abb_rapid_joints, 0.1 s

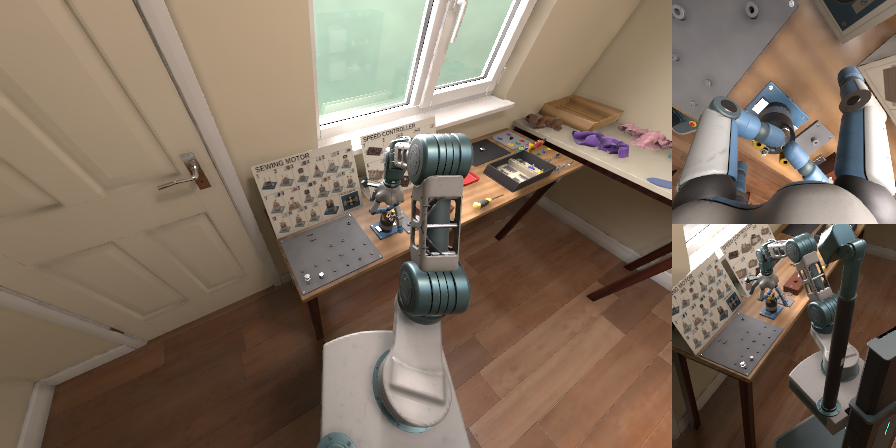R joints 16 -17 33 97 3 49 63, 637 -47 822, 1 -4 -100, 44 -90 4, 6, tips 0 -12 128, 98 0 156, 0 12 128, -98 0 156. Torso joints 529. Base. Head -1 50. Camera 17 162 1497, 64 -1 -77, -1 -100 0
MoveAbsJ [15.7,-17.3,33.1,97.3,3.2,49.1,62.8], vmax, fine, tool0;
g_MoveTo 5.5;
Set_thumb [0.0,-12.2,128.2];
Set_index [97.5,0.0,156.2];
Set_middle [0.0,12.3,127.7];
Set_ring [-98.3,0.0,155.7];
Set_torso [529.5];
Set_base [0.0,0.0,0.0];
Set_head [-0.7,50.1];

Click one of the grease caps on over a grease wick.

MoveAbsJ [15.7,-17.3,33.7,97.3,3.2,48.5,62.9], vmax, fine, tool0;
g_MoveTo 0.6;
Set_thumb [0.0,-7.2,124.4];
Set_index [97.4,0.0,156.3];
Set_middle [0.0,3.5,119.2];
Set_ring [-98.2,0.0,155.8];
Set_base [0.1,0.0,0.0];
